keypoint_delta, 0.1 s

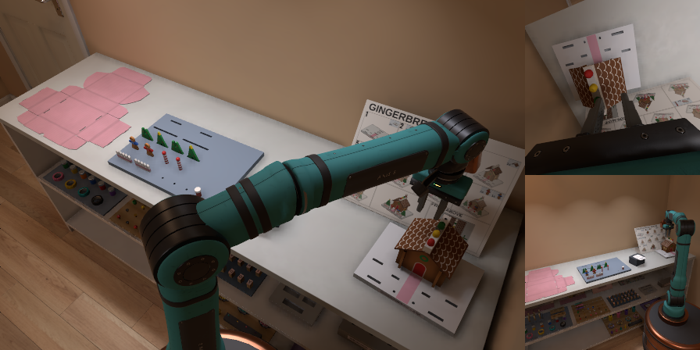R 353 757 601, 0 100 0, -78 0 62, 30. Camera 959, -3 72 69, 100 5 0

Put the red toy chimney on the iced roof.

R424489529504500498497500502
